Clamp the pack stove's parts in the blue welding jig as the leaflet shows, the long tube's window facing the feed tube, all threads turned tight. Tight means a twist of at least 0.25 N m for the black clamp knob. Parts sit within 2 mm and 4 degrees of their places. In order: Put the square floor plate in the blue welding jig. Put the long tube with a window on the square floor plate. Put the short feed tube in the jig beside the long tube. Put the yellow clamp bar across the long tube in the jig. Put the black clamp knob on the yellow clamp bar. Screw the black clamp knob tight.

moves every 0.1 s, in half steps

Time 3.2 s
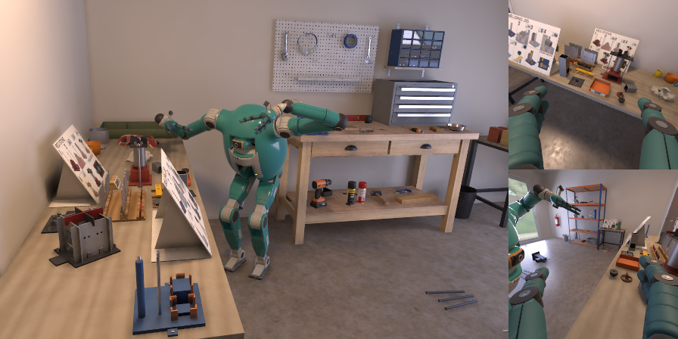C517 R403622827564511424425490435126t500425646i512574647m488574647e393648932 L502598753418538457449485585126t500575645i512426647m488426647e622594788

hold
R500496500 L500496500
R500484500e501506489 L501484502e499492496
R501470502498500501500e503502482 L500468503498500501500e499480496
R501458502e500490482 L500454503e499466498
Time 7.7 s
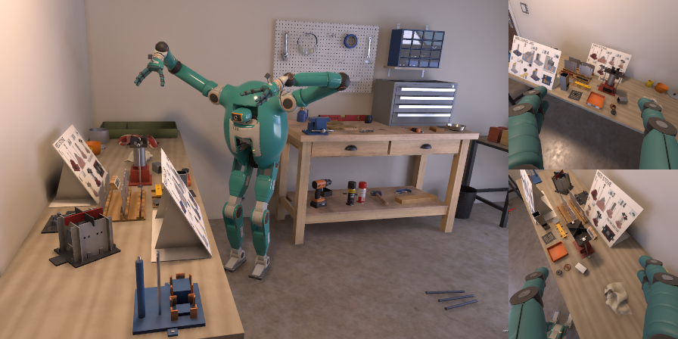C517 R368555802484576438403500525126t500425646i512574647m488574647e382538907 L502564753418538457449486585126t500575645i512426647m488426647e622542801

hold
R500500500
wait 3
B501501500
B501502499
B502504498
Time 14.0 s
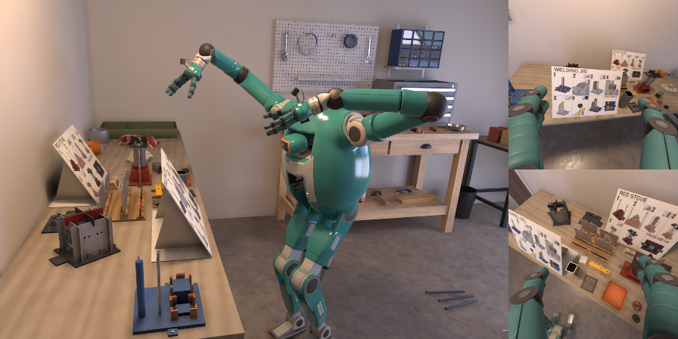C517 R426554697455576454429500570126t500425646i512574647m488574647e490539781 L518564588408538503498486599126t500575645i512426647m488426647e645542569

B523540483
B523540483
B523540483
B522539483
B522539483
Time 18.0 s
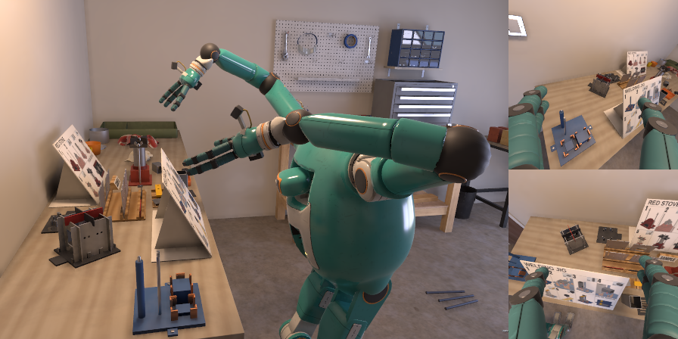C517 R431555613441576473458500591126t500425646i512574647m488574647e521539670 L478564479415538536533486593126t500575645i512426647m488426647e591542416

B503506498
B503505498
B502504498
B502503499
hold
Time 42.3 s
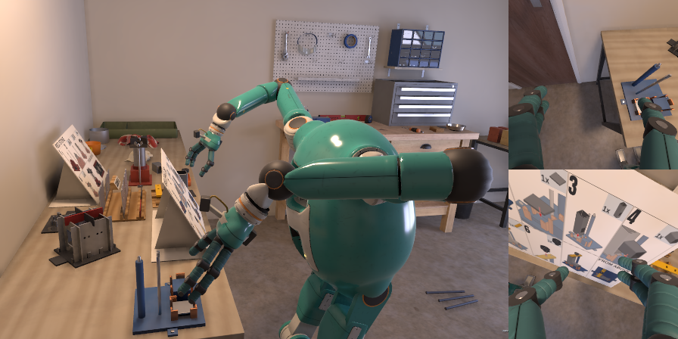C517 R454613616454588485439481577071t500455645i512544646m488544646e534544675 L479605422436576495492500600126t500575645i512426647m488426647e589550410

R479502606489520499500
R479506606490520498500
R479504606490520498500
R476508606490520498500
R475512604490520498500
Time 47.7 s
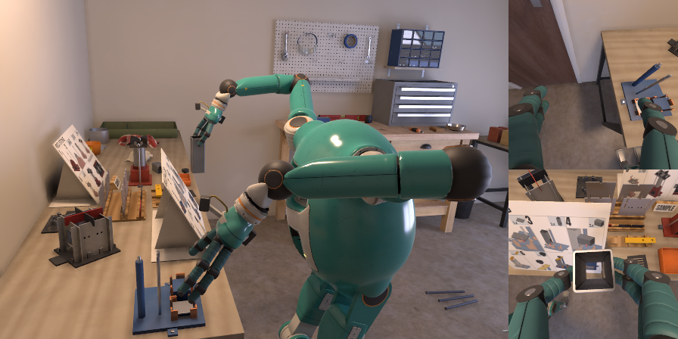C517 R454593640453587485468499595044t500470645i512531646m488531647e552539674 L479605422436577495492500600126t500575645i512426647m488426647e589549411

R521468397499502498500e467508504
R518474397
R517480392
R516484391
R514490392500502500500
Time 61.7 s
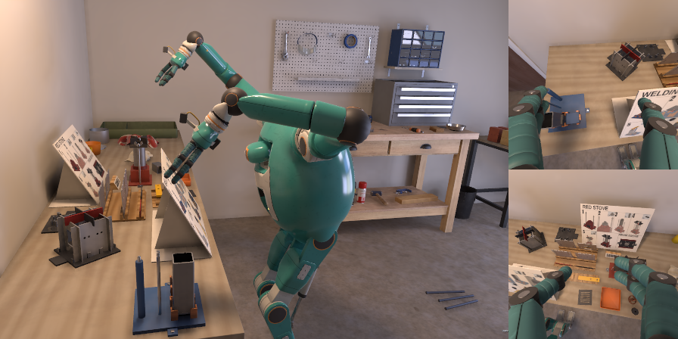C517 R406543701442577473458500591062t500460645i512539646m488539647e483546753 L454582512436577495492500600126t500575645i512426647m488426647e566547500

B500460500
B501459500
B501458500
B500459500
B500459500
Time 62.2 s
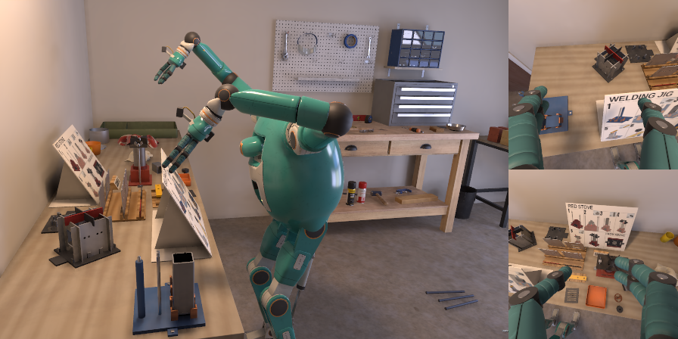C517 R400543723442577473458500591062t500460645i512539646m488539647e477546775 L449582534436577495492500600126t500575645i512426647m488426647e560547521

B501459500
B501458500
B501458501
B500458501
B500459500
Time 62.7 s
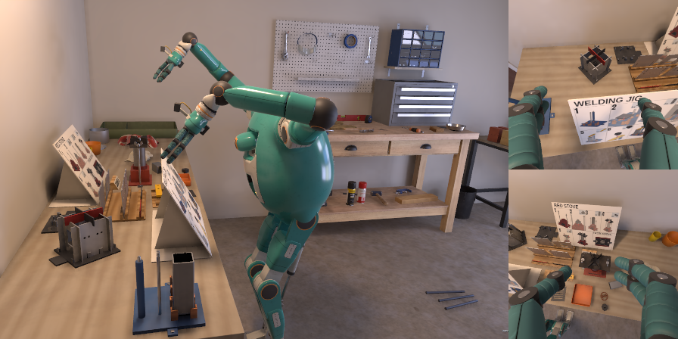C517 R394543742442577473458500591062t500460645i512539646m488539647e471546797 L443582553436577495492500600126t500575645i512426647m488426647e554547543

B500459500
B501460500
B501460500
B501460500
B500460500
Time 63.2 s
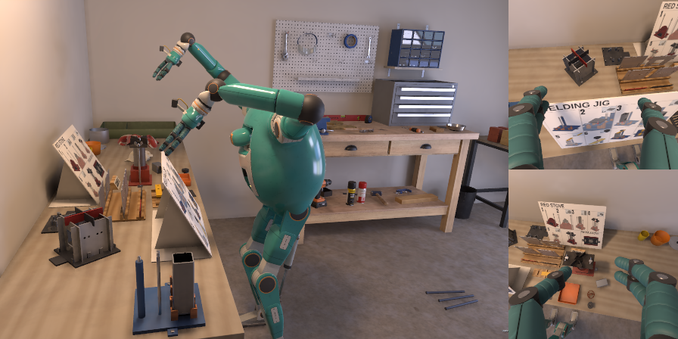C517 R388543765442577473458500591062t500460645i512539646m488539647e465546818 L437582576436577495492500600126t500575645i512426647m488426647e548547564

B500461500
B500462500
B501462500
B501462500
B501463500
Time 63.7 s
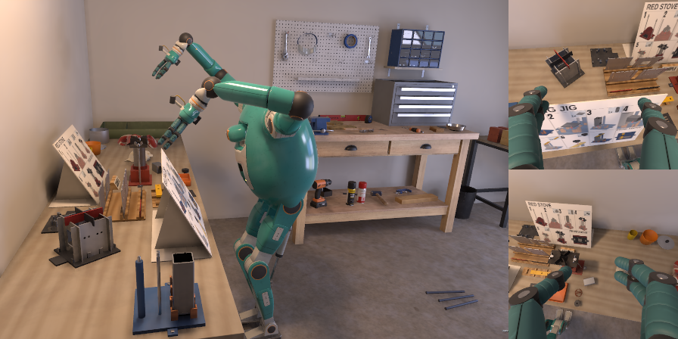C517 R383543785442577473458500591062t500460645i512539646m488539647e459546838 L432582596436577495492500600126t500575645i512426647m488426647e543547584

B500464500
B500465500
B500466500
B501467500
B501467500
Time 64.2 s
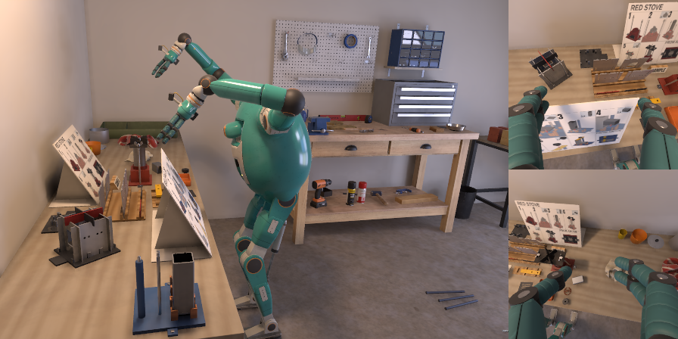C517 R378543803442577473458500591062t500460645i512539646m488539647e454546856 L427582614436576495492500600126t500575645i512426647m488426647e538547602

B500469500
B500470500
B500471500
B501471501
B501473501
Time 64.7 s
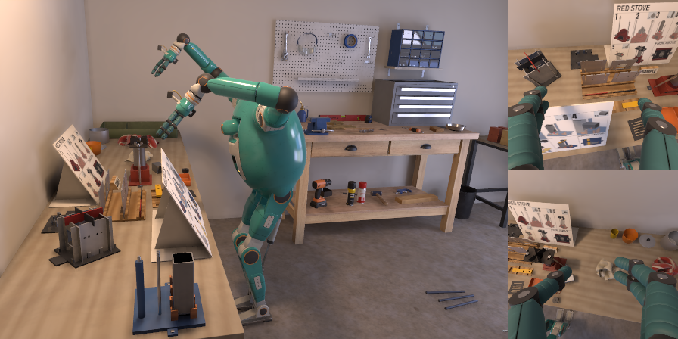C517 R373543818442577473458500591062t500460645i512539646m488539647e450546872 L423582630436576495492500600126t500575645i512426647m488426647e534547618

B500474500
B500475499
B500476500
B500478500
B500479500
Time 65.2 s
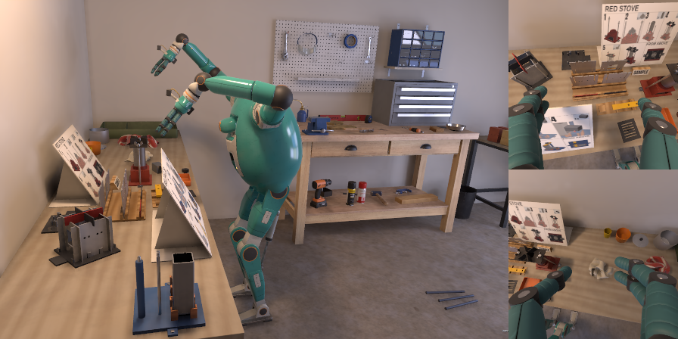C517 R370543831442577473458500591062t500460645i512539646m488539647e446546884 L419582642436576495492500600126t500575645i512426647m488426647e530547631

B501481500
B501482500
B500483500
B500485500
B500486500
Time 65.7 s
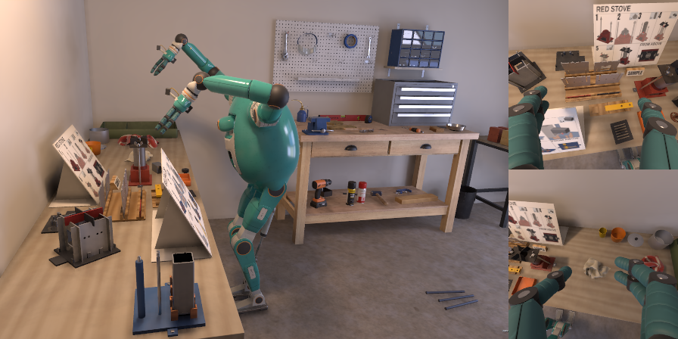C517 R368543839442577473458500591062t500460645i512539646m488539647e444546894 L417582650436577495492500600126t500575645i512426647m488426647e528547640

B500488500
B500489500
B500490500
B500492500
B500494500
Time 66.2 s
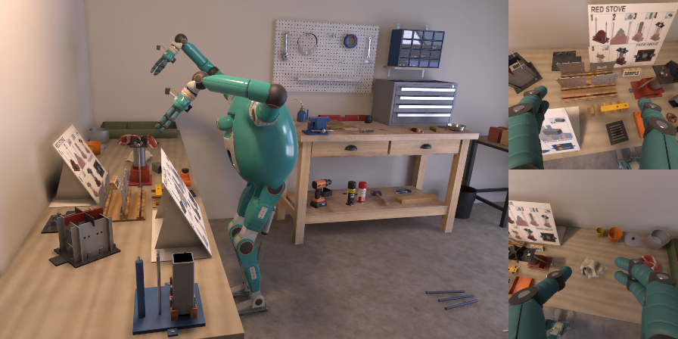C517 R366543845442577473458500591062t500460645i512539646m488539647e442546899 L415582656436577495492500600126t500575645i512426647m488426647e526547646

B500495500
B500496500
hold
hold
hold
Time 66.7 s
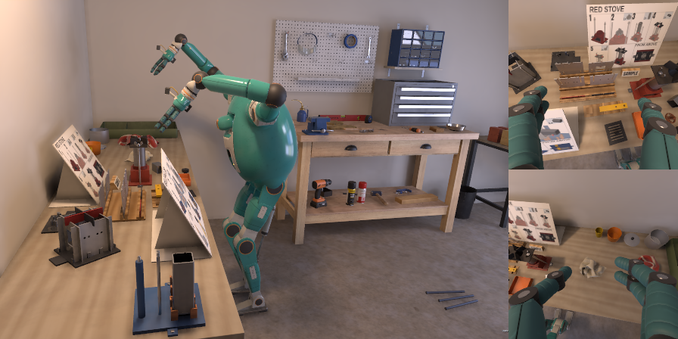C517 R366543846442577473458500591062t500460645i512539646m488539647e442546901 L415582657436576495492500600126t500575645i512426647m488426647e526547647

hold
hold
L500500500503498500500
L503502497507496499500
L503504495511492501500
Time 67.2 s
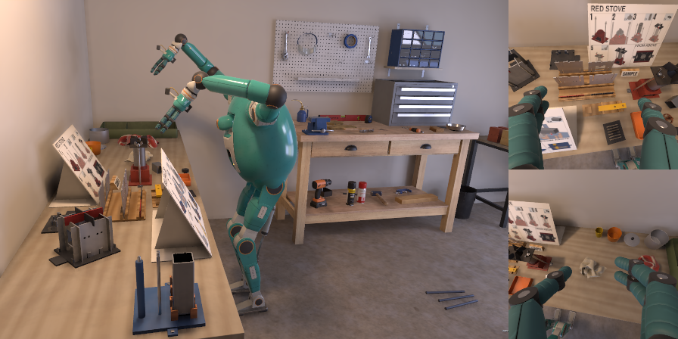C517 R366543846442577473458500591062t500460645i512539646m488539647e442546901 L416582657436577496490497599126t500575645i512426647m488426647e526548647

L503506495514490501500
L505508496518488500500e500528490
L503508497521488501500e498534488
L498512501524486498500e494538487
L498516507527486498500e490540488
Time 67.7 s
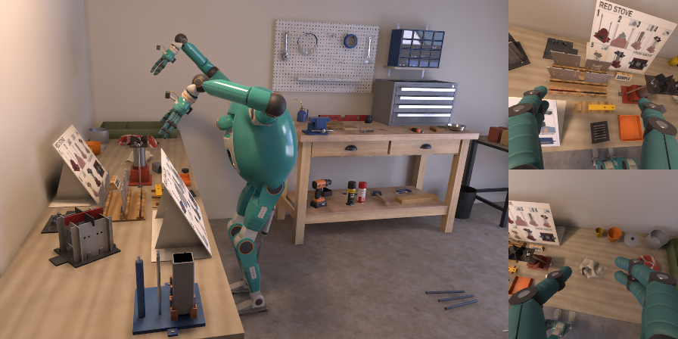C517 R366543846442577473458500591062t500460645i512539646m488539647e442546901 L416584656436577502479480596126t500575645i512426647m488426647e526556644

L496518514532486497500e484548487
L491520520535486495500e477546488
L486524533535488492500e470550489
Re500500500 L482520544535492492500e460552492
L478522555537494488500e448556494
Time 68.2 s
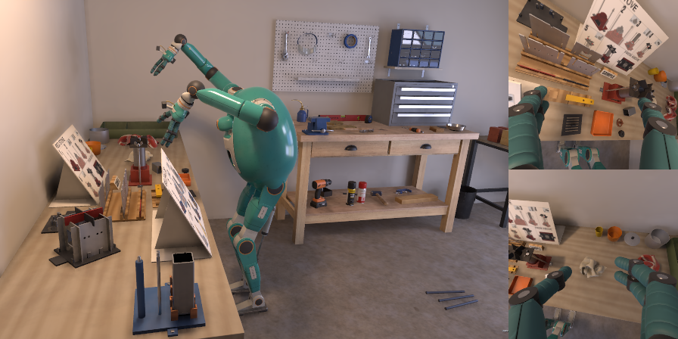C517 R366543846442577473458500591062t500460645i512539646m488539647e441547900 L413590666439577522466451580126t500575645i512426647m488426647e519570641

L472510567537496488500e439546499
L473522580534498482500e427546503
L470512592533502480500
L471502602529506479500
L474502613525508477500
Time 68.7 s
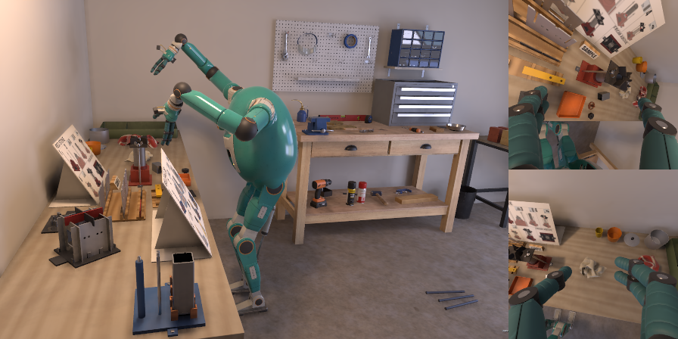C517 R366543846442577473458500591062t500460645i512539646m488539647e442546901 L406593687452576543457437565126t500575645i512426647m488426647e499580642

L480494620516510476500
L486490624512512474500
L494488624507512474500e402488542
L501486624500512474500e406474547
L509482620494512477500e410466554
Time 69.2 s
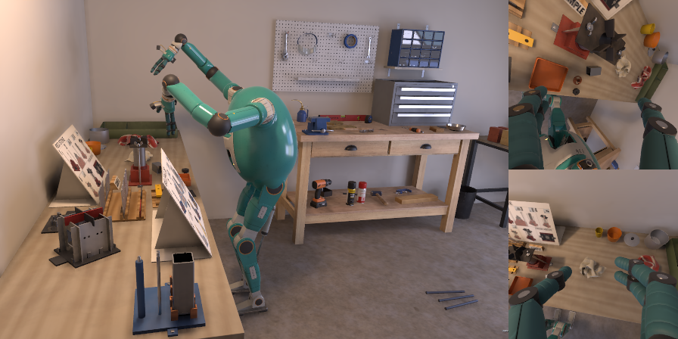C517 R366543846442577473458500591062t500460645i512539646m488539647e442546901 L404591724478582553448444565126t500575645i512426647m488426647e472579653

L516484614489512478500e415462560
L523484606483510480500e423454564
L526488598479510481500e428450567
L530490587474508485500e440446568
L533490577473506489500e448444569
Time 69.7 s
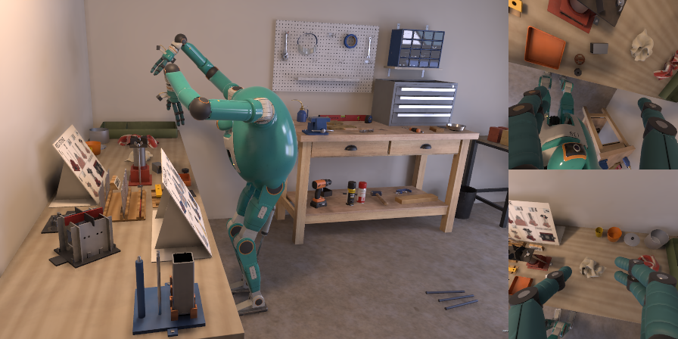C517 R366543846442577473458500591062t500460645i512539646m488539647e442546901 L411587750497593537446467578126t500575645i512426647m488426647e452566670

L532490567472504492500e460444567
L532496557474502493500e467448564
L528494547475500498500e475450560
L523498538476498499500e481456555
L520496530477498501500e485460551
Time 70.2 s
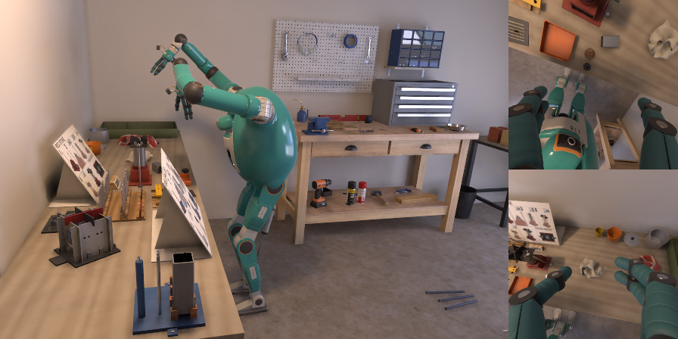C517 R366543846442577473458500591062t500460645i512539646m488539647e442546901 L418586762501599516446487583126t500575645i512426647m488426647e443553687

L520498525480498501500e490464545
L517500520483498501500
L511498514486500502500
L506498508490500500500
L504500505
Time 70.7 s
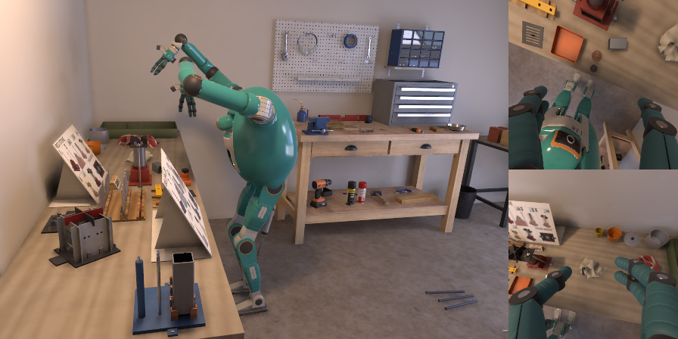C517 R366543846442577473458500591062t500460645i512539646m488539647e442546901 L422586766500600500445500583126t500575645i512426647m488426647e441546696

L501500502498498501500
hold
hold
L500544500t500497500i500503500m500503500e505496491
L500586500t500488500i500512500m500512500e501514486
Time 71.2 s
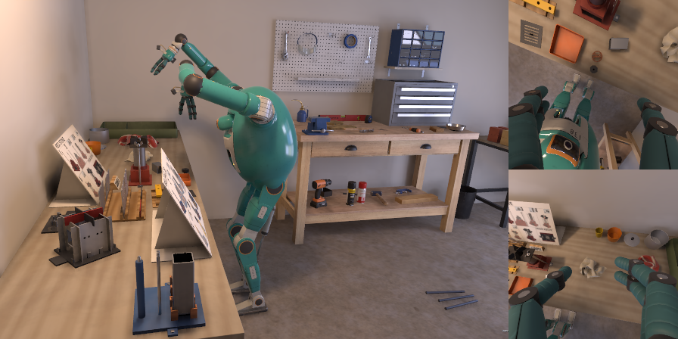C517 R366543846442577473458500591062t500460645i512539646m488539647e442546901 L422592766500600500444500583126t500573646i512428647m488428647e441545696

L500604500t500488500i500512500m500512500
L500606500t500490500i500511500m500511500
L500604500t500493500i500511500m500511500
L500602500500502500500t500494500i500511500m500511500
L498604501t500494500i500511500m500511500
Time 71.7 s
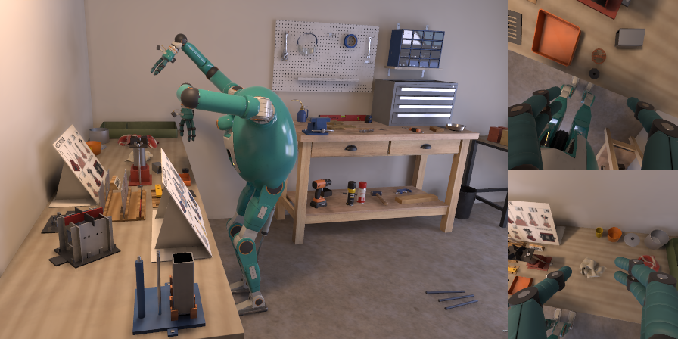C517 R366543846442577473458500591062t500460645i512539646m488539647e442546901 L422620766500600500445501583093t500558646i512447647m488447647e439559694

L498604501t500494500i500511500m500511500
L500602500t500493500i500511500m500511500
L500598500t500492500i500511500m500511500
L500574500t500491500i500505500m500505500
L500544500t500491500i500505500m500505500
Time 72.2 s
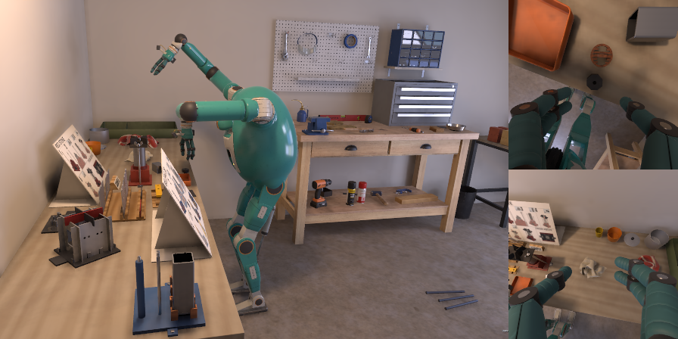C517 R366543846442577473458500591062t500460645i512539646m488539647e442546901 L422644767500600500445501584069t500547646i512461647m488461647e437574695

L500520500501500502500t500491500i500504500m500504500
Lt500491500
Lt500498499i500505499m500505499
Lt500490498i500511498m500511498
Lt500497499i500502499m500502499
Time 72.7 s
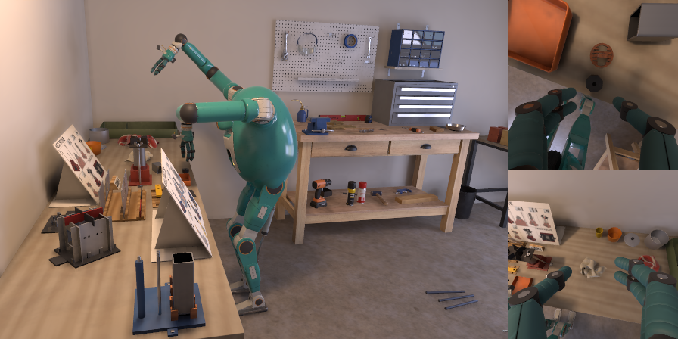C517 R366543846442577473458500591062t500460645i512539646m488539647e442546901 L422646766500600500445500584052t500537645i512468646m488468646e437575694

L500500500t500499500i500497500m500497500
hold
Li500497501m500497501
hold
hold
L494526499
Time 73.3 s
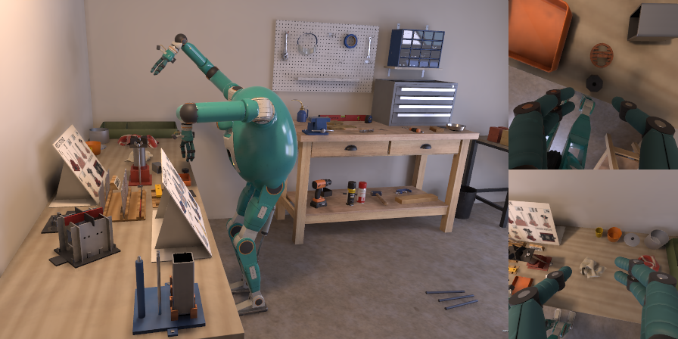C517 R366543846442577473458500591062t500460645i512539646m488539647e442546901 L422646767500600500445500584054t500536645i512465647m488465647e437575694

L492552499500498500500t500499500
L493558498t500496500i500503500m500503500
L496548498t500497500
L497540500t500494499i500505499m500505499
L500532500t500499500i500502500m500502500
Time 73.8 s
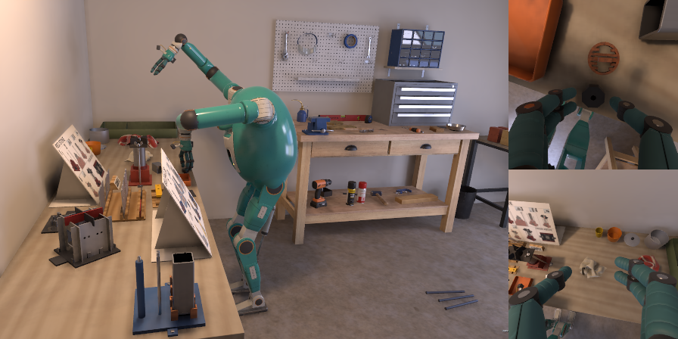C517 R366543846442577473458500591062t500460645i512539646m488539647e442546901 L420659766500600500444500583047t500532645i512468647m488468647e438583696

L500522500t500497500i500503500m500503500
L500514500t500501500i500500501m500500501
Lt500501500
L500502500i500499500m500499500
Lt500496501i500505500m500505500
Lt500489501i500513500m500513500
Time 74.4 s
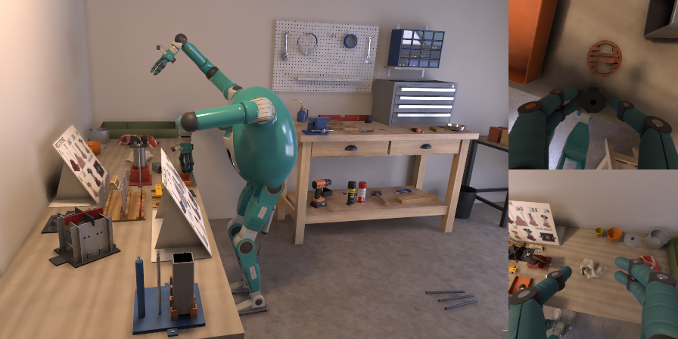C517 R366543846442577473458500591062t500460645i512539646m488539647e442546901 L420662766500600500444500583044t500531645i512470647m488470647e438585696

Lt500489501
Lt500497499i500503499m500503499
Lt500489496i500509497m500507497
Lt500478491i500517494m500515494
Lt500472487i500522491m500520492
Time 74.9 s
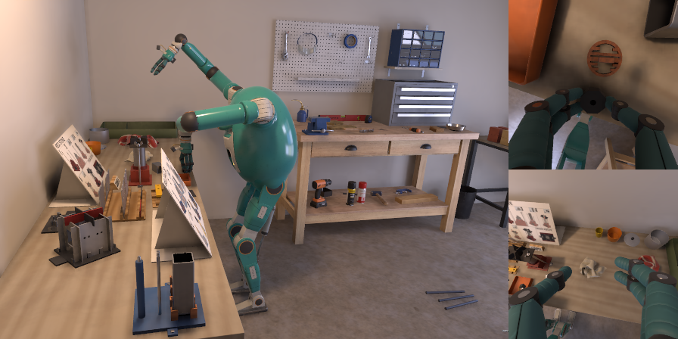C517 R366543846442577473458500591062t500460645i512539646m488539647e442546901 L420662766500600500444500583028t500523645i512477647m488479646e438585696

Lt500474488
Lt500474488i500523491m500521492
hold
hold
R504468473507488496500t500498500i500502500m500502500 L499478498e496480498
R508442447516474494500 L499454493
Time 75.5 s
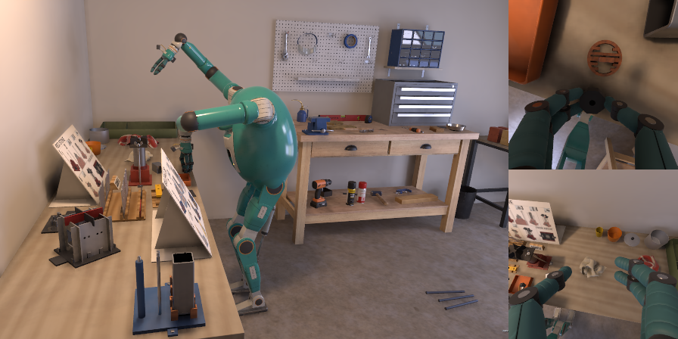C517 R366540844443578473455499589062t500460645i512539646m488539647e439545898 L420660766500600500444500583027t500522645i512478646m488479646e437584696

R510456421518468493500 L499440470499504506500
R512492412518468493500 L498436444499508511500
R512528414518468493500 L497434427499510514500
R510554424516468494500 L498436419497512515500
R508572434513468494500 L497438414497512515500
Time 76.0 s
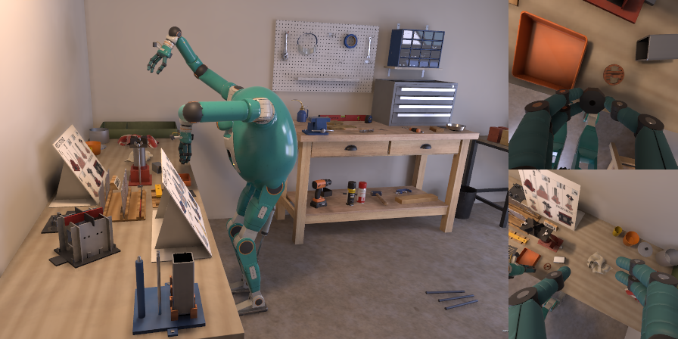C517 R370539825455585471433489573065t500458645i512541646m488540647e425543884 L420645753491600500450496586027t500522645i512478646m488479646e444571681

R508578441513468494500 L495440413497512515500
R508580444512466493500 L494442411496512517500
R508582447511466494500e481524487 L494442411494512515500
R506586451511466494500 L497444412494512515500
R507588455511466494500 L496442410496512517500
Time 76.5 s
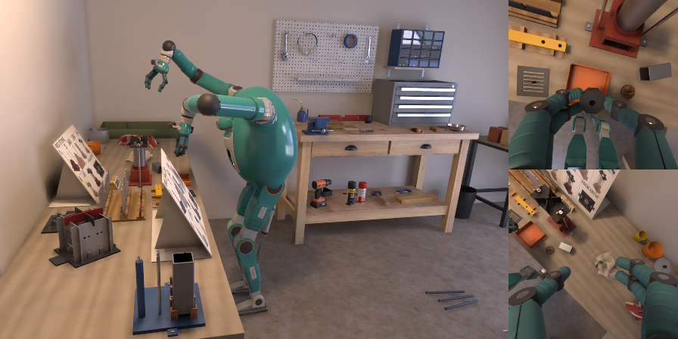C517 R372563808471591470411486544065t500458645i512541646m488541647e419550880 L418627727474597498462492592027t500522645i512478646m488479646e463559661

R505590456508466494500 L496448410494512515500
R505588456508464494500 L494446409494512515500e596468449
R505590459508464494500 L496446407494510515500e599466459
R505590459505466493500 L496446407493510516500
R506588461503466495500 L497448409493512516500
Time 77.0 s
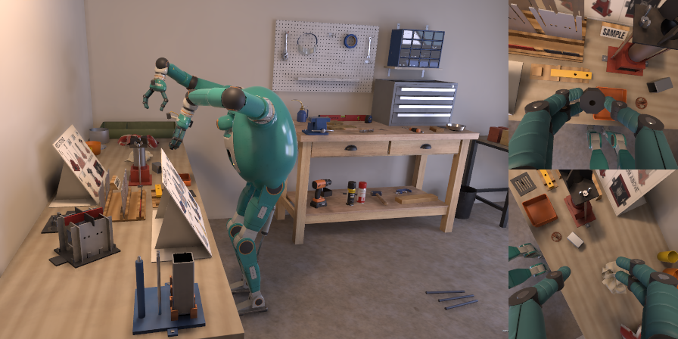C517 R374587796486594470401489512065t500458645i512541646m488541647e413561875 L417612702460591497474491596027t500522645i512478646m488479646e489552648

R506594464503464495500 L496452407493512516500
R506594464503464495500 L496452404493510516500
R506592464502464493500 L496452404492510515500
R505590465501464494500 L495452406492510515500
R506592466501466494500 L493454404493510516500
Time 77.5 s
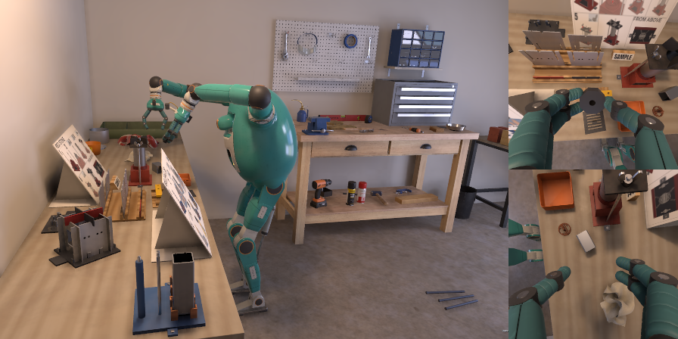C517 R376612786502596471403495478065t500458645i512541646m488541647e409574868 L415599677446584496485495599027t500522645i512478646m488479646e513549645

R509594467499466493500 L495456403491510518500
R509594467498464494500 L496460407490510516500
R507596468496464495500 L497470430493506511500
R510590471496466495500 L498482457495504507500
R509566480496476495500 L497494481
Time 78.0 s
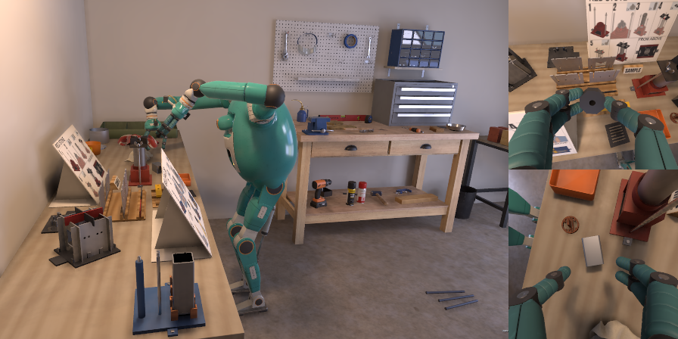C517 R379638777517594472415500448065t500458645i512541646m488541647e407588858 L414590657436577495492500600027t500522645i512478646m488479646e524548646

R505540488497486497500 L501498494
R503518495500492500500
R502506499
hold
hold
hold
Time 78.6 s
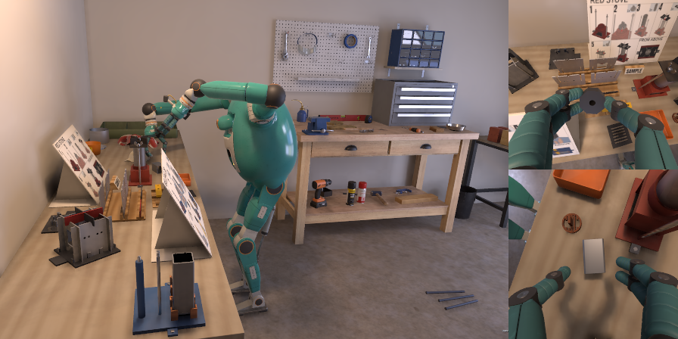C517 R380643776520594473419500442065t500458645i512541646m488541647e407591856 L414590656436577495492500600027t500522645i512478646m488479646e525548646

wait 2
R504526492
R507550486500498500500
R508556485t500504500i500497500m500497500
R508542488
R507536489t500506500i500495500m500496500
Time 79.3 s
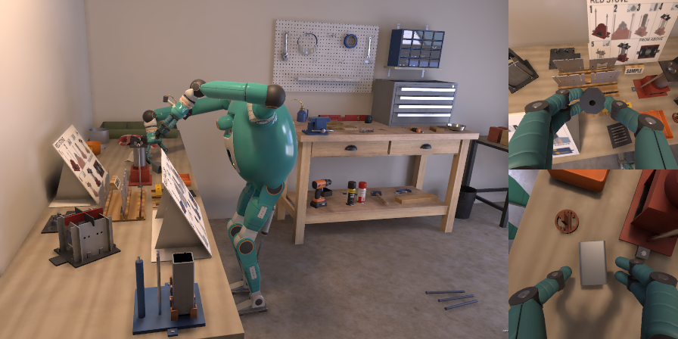C517 R381653773520594473419500441061t500461645i512539646m488539647e407596853 L414590656436577495492500600027t500522645i512478646m488479646e525548646

R506532492t500513498i500490499m500490499 L500500500t500475489i500524491m500520493
R505522493t500502500i500498500m500498500
R503514495t500498500
hold
hold
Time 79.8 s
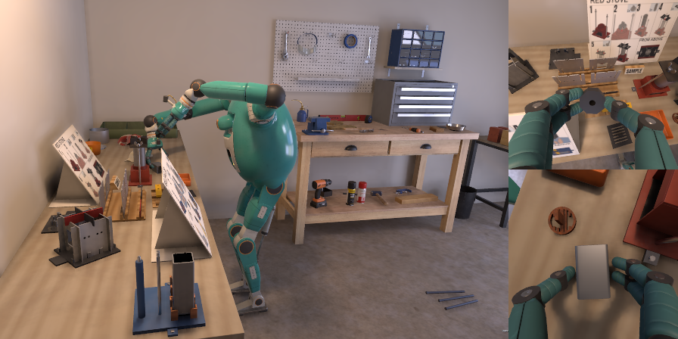C517 R382658771520594473419500441053t500464645i512535646m488535647e408599852 L414590656436577495492500600027t500522645i512478647m488479646e525548646

Rt500504500i500496500m500496500
Rt500511500i500488500m500488500
Rt500512500m500488500
Rt500504500i500497500m500496500
Rt500505499i500497499m500497499
Rt500516495i500490497m500489497
Rt500525491i500482495m500482494
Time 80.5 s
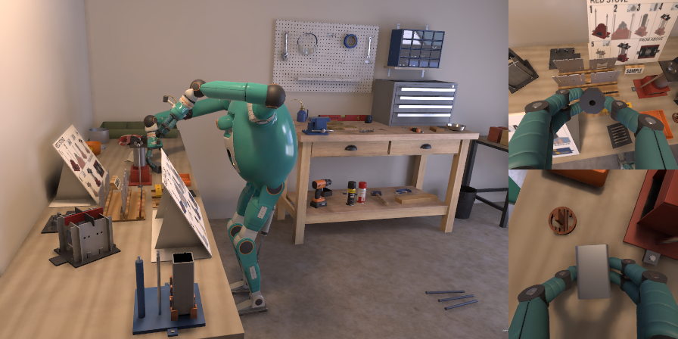C517 R382658771520594473419500441039t500472645i512528646m488528647e408599852 L414590656436577495492500600027t500522645i512478647m488479646e525548646

Rt500524491i500482495m500482494
R500500500t500526490i500479494m500479493
hold
Rm500479494
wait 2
R500478500 L500476500
R500456500 L500456500
R499430498498502501500 L500458500
R502416499500506500500 L500474500
